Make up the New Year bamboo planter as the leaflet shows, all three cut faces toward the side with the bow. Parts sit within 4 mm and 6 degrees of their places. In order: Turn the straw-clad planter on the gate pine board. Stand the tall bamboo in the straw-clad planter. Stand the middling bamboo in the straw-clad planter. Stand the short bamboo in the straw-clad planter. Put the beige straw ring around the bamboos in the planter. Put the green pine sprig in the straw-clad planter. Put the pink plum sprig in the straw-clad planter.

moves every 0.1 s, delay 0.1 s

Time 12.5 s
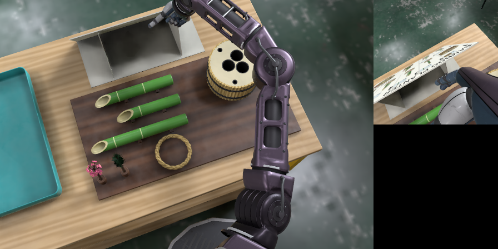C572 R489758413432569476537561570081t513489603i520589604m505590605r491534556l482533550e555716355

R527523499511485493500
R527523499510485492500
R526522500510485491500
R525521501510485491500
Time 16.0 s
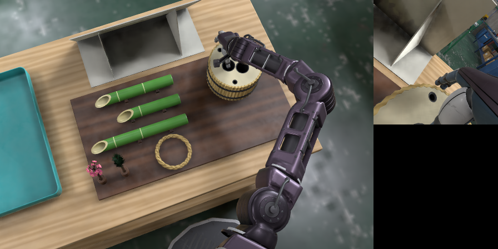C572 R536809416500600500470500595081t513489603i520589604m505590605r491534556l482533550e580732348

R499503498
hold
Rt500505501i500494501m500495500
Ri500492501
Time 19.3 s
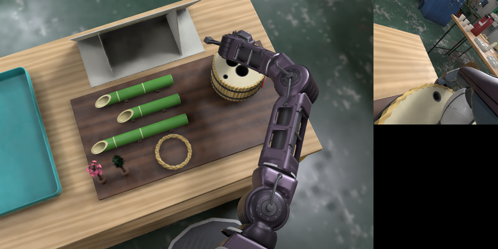C572 R548810420500600500559500581060t507505604i521574605m507580605r492536547l482535543e569732352

R501497498500508500500t505510500i499495500m499494500
R499498499500503500500t499499500i500501500m500501500
Rt500497500i500503500m499503500
R499497499499500500500t501495500i500505500m499505500
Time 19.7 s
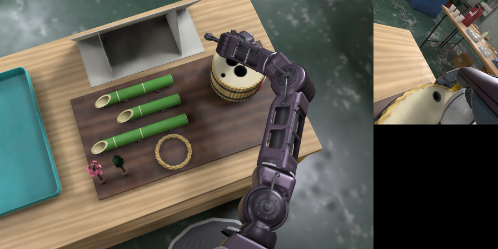C572 R548810420500600500564500576063t505503604i522576605m508582605r492536547l482535543e568732353

R499494499499499500500t505483498i499514499m499509500r500499501l500499503
R499491499t506485498m498507500r500498505
R499484498t505490499i498508499m499504500r500499504l501498505
R500477498t503499500m499500500r500499506l500500503
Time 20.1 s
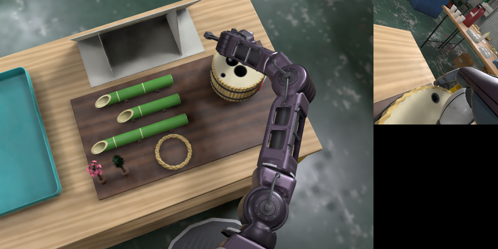C572 R548807420500600499564501577081t510488602i521589604m506590605r492534549l481534545e570731352

R500474499l500500502
R500477499t501502501r500500504l500500501
R499486499r500500502l500500501
Rl501499502
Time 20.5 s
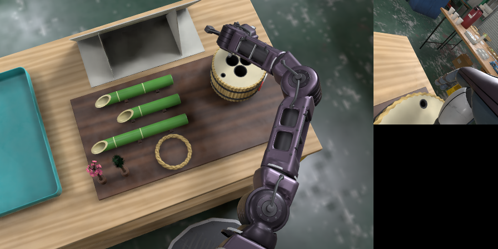C572 R548798420500600499564501577081t512489603i520589604m506590605r492534554l482534548e574731351

hold
hold
R498499497500497500500t500512501i500486501m500488500
R496498496499493500500i500485501
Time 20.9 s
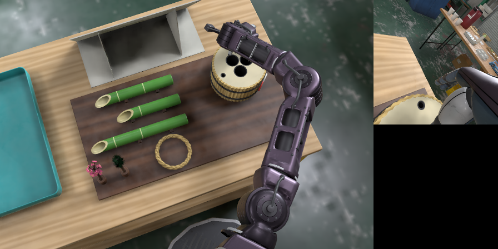C572 R548797420500600499563501578081t512491604i520587605m506588605r492534555l482533550e574731351

R493496494498488500500t500513501i500487501m500488500
R490495492497485500500t500511500i500490500m500488500
R488495490496482501500t500506500i500496500m500489500
R487495489496481501500t500505500i500497500m500495500
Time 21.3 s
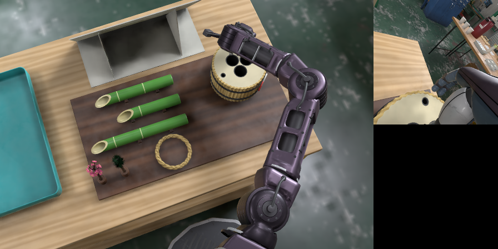C572 R544796417500600495547504588052t512507605i520570606m506571605r492534555l482533550e578731349

R488495489496480501500t500501500
R487495489496480501500t500509500i500496500m500497500
R487496489496480501500t500503500i500497500m500498500
R486496488496480501500t501510499i500495499m500494499
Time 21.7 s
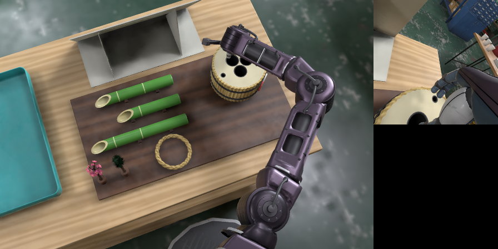C572 R539794413501599490520510597043t513512605i520568606m506568605r492534555l482533550e581731347

R487497488497480501500t500499500i500500499m500499500
R487497488497480500500i500501500
R486498488497480500500m500502500
R486498487497480501500
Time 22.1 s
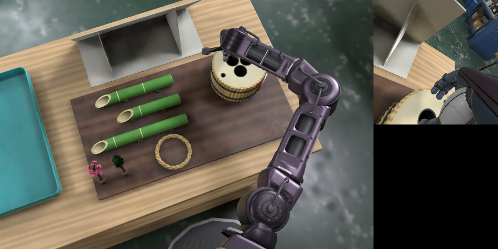C572 R534793408504599486493514599043t513512605i520568605m506567605r492534555l482533550e583731346

R486499487498480501500
R487500486498480501500
R486501486498480501500
R486501486498480501500
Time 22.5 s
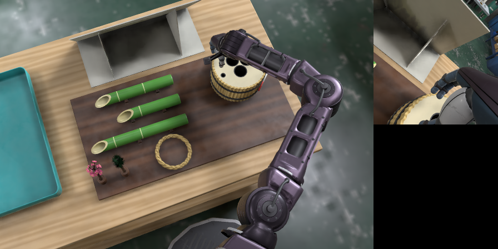C572 R528793402507599485462517591044t513511605i520568605m506568605r492534555l482533550e585731345

R486501486498480500500
R486502485498480500500
R486503485499480500500
R486503485499479500500
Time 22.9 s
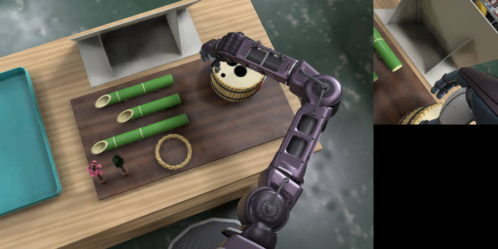C572 R523794398511598485441519579044t513511605i520568605m506568605r492534555l482533550e584731346

R486504485499480500500
R486504485498480500500
R486504485499480500500
R486504485499480500500
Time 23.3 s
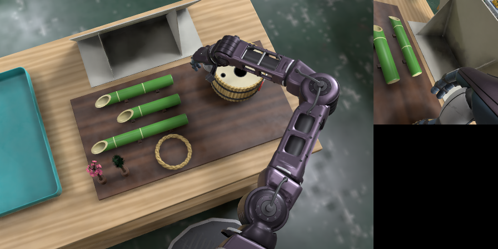C572 R518796392515598487421520559044t513511605i520568605m506568605r492534555l482533550e582731347

R486505484499480500500
R486506485499480499500
R486506485500480499500
R486505485500480499500
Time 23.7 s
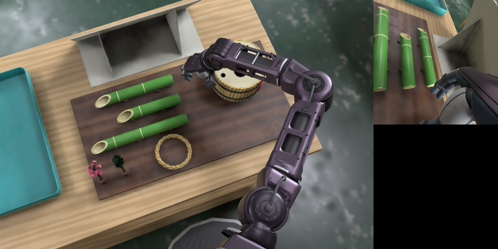C572 R513799387519598492409521534044t513511605i520568605m506568605r492534555l482533550e579730349

R486505484499479499500
R486505484499479498500
R486506484500480498500
R485505485500480498500
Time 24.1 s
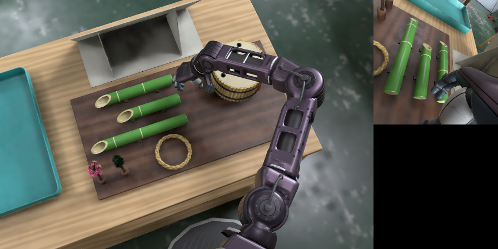C572 R507801380524597498403524504044t513511605i520568605m506568605r492534555l482533550e574730351

R485505485500480498500
R485505485500480498500e482498506
R486505484500480497500e480497507
R486505484500480497500e479497507
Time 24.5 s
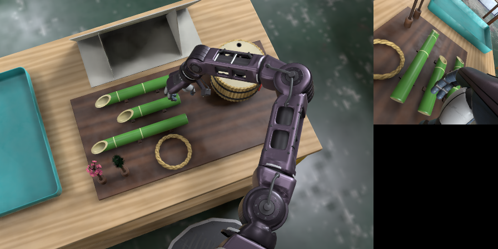C572 R502803375526596504406526480044t513511605i520568605m506568605r492534555l482533550e567730353

R485505485500480497500
R485505485500480497500
R486505484500480496500
R486505484500480496500
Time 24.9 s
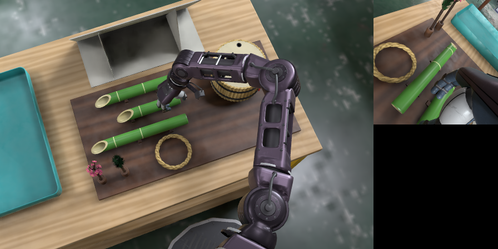C572 R496805370528595512416531455044t513511605i520568605m506568605r492534555l482533550e558730355

R486505485500480496500
R486505485500480496500
R486505485500480496500
R486505485500481496500e473499501
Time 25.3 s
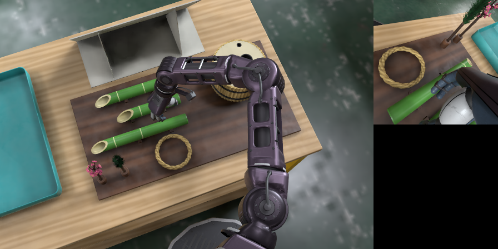C572 R490808364529594520434535433044t513511605i520568605m506568605r492534555l482533550e548731356

R486505486500481495500
R487504487500482495500
R492503491500488497500
hold
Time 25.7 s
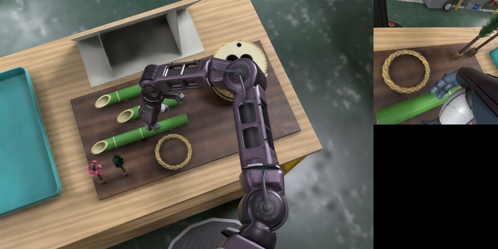C572 R485809360529592526453538420044t513511605i520568605m506568605r492534555l482533550e538731356

R500499498501499500500
hold
hold
hold
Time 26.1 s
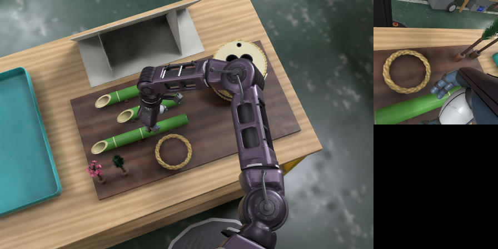C572 R485809360529592527454538420044t513511605i520568605m506568605r492534555l482533550e538730356

R496502494500492498500
R491504489500485496500
R488506486501480495500
R487505487501480495500
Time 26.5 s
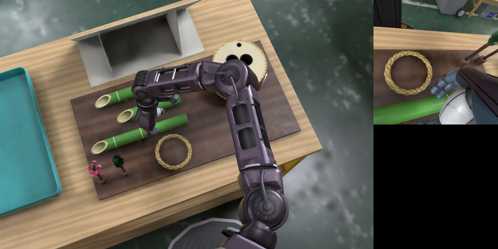C572 R482811357528590532470540414044t513511605i520568605m506568605r492534555l482533550e532732355

R488505488501480495500
R489505488501481495500
R489505488501481495500
R489505488501482495500e473500491
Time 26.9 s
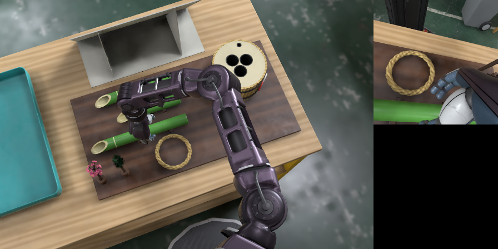C572 R477813353524588540497542409044t513511605i520568605m506568605r492534555l482533550e522733353

R490504489501483495500e474500491
R491504490501484495500e478502491
R492504492501486495500
R493503492501487496500
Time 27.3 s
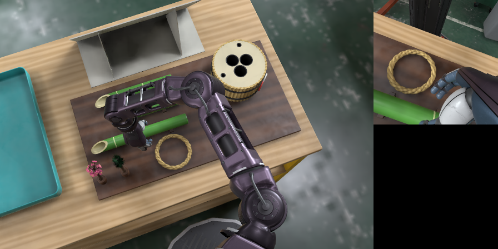C572 R473815349521586546520542412044t513511605i520568605m506568605r492534555l482533550e513734349

R495502494500491497500e485498493
R497501495500494498500e490495495
hold
hold
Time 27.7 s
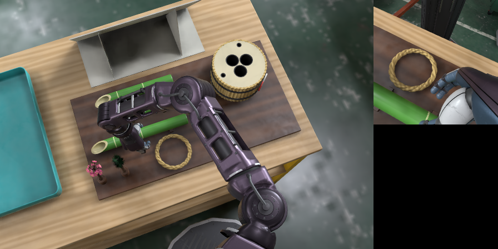C572 R472816348519585548530542414044t513511605i520568605m506568605r492534555l482533550e508733347

R500499499
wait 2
R502508504
R504516509
R505522512
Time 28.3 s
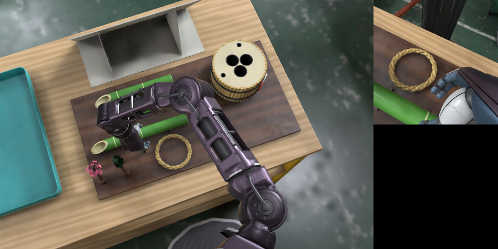C572 R472818349519585548530542414044t513511605i520568605m506568605r492534555l482533550e508736347

R505522512
R504520511
R504516509t500501500
R503510505t500507499i500497500m500497500
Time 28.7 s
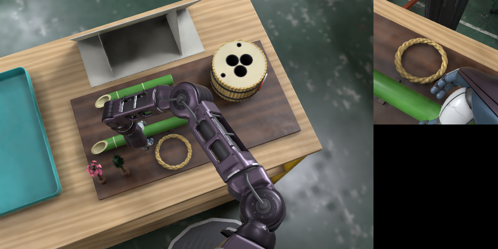C572 R474827354519586548530541414044t513511605i520568605m506568605r492534555l482533550e508742345

R502506502t500502500m500498500
Rt500509499i500496500m500497500
Rt500498500i500499500m500500501
Rm499501501
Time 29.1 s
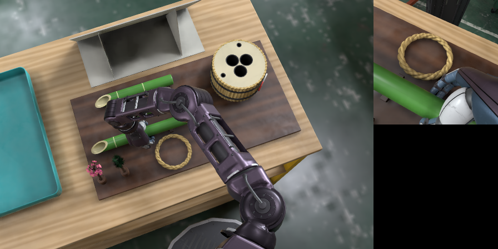C572 R474829355519586548530541414035t513517604i520565606m506564604r492534555l482533550e508743345

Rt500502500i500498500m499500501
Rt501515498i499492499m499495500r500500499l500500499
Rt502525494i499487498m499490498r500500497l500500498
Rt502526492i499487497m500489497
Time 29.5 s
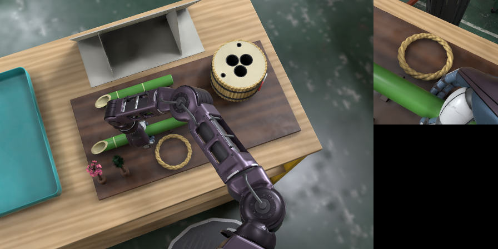C572 R474829355519586548530541414032t513518604i520562605m505562605r492534555l482533549e508743345

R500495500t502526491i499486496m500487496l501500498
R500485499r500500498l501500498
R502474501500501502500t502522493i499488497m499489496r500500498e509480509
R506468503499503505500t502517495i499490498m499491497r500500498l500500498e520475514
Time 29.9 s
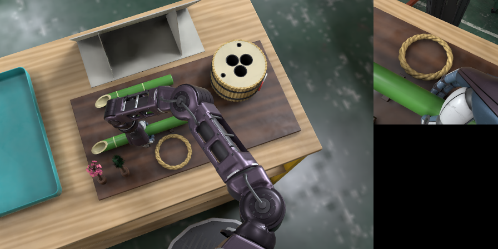C572 R474825355519586548530542414030t512520604i520562605m506562605r492534552l483533547e510739347

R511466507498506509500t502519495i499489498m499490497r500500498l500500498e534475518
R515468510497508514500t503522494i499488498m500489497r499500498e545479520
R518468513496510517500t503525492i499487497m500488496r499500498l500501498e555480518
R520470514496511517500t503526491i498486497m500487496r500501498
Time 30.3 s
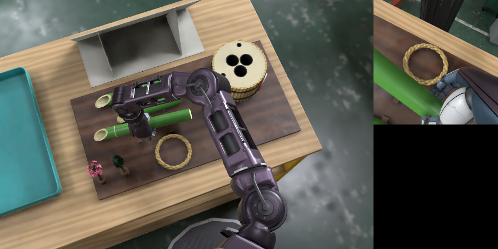C572 R478813359510589544516543411030t512519604i520562605m505562605r492534549l483533545e527730354

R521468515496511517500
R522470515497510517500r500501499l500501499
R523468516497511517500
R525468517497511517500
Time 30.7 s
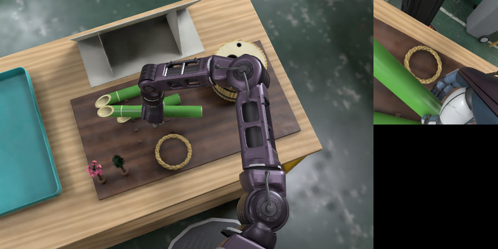C572 R486801365494592540493539408029t513520604i520562605m506562605r492535548l482534543e550726356

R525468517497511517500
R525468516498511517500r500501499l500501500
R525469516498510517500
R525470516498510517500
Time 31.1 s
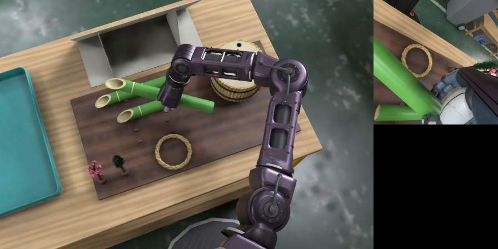C572 R496788372478590539470532410029t513520604i520562605m506562605r492535547l482535543e572728352

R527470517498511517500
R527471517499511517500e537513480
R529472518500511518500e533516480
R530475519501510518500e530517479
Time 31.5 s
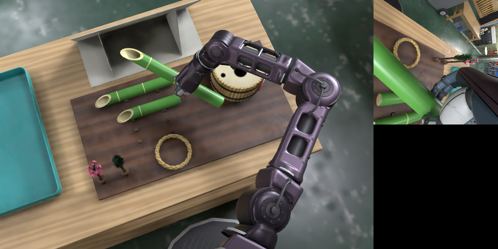C572 R508774380461582542448518416029t513520604i520562605m506562605r492536547l482535543e588733343

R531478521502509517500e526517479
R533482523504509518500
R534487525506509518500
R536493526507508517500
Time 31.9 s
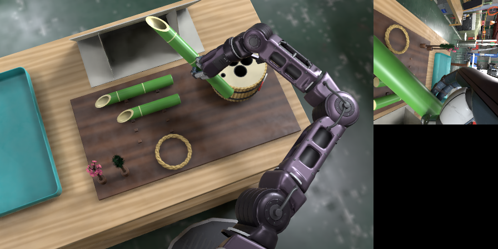C572 R519767389449570550436509423029t513520604i520562606m506561605r492536547l482535543e597740335

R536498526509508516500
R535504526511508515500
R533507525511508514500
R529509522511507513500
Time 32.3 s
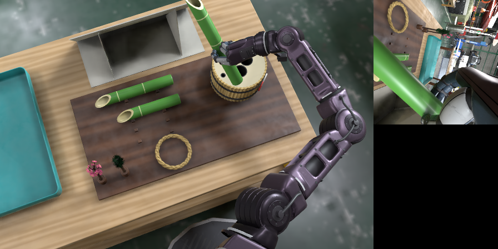C572 R534766400442551564427503431029t513520604i520562606m506561605r492536547l482535543e601749328

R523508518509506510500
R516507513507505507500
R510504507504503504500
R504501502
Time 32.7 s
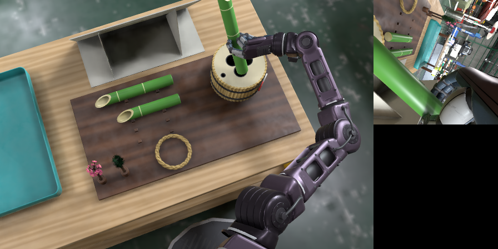C572 R543769407441535573422500437029t513520604i520562606m506561605r492536547l482535543e600756326

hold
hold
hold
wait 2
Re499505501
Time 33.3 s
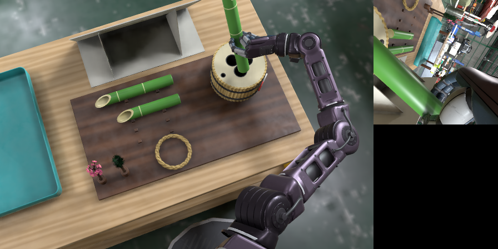C572 R544769407441535573422500438029t513520604i520562606m506561605r492536547l482535543e600756326

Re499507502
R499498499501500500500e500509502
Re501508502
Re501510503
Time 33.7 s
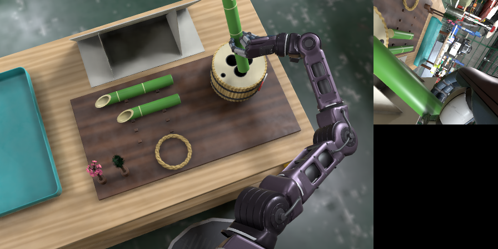C572 R544769407441534573422500438029t513520604i520562606m506561605r492536547l482535543e600759327

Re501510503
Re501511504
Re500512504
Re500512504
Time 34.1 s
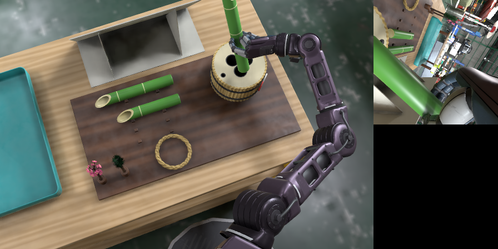C572 R543769407441534573422501438029t513520604i520562606m506561605r492536547l482535543e601763327

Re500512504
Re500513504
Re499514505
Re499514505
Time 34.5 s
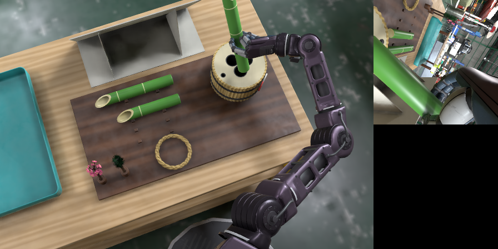C572 R543769407441534574422500438029t513520604i520562606m506561605r492536547l482535543e601768329

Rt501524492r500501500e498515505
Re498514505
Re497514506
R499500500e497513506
